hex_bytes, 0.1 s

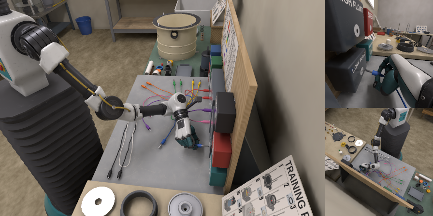R 109 753 626, 48 77 -42, -34 -27 -90, 2, tips 19 33 107, 19 55 109, 6 45 63, -10 44 56, -22 42 51. Base. Camera 1583, -3 64 77, 100 5 0

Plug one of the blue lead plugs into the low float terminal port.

80E7F880A800800800FFF800800800800800800800800800800800800800800800800800800
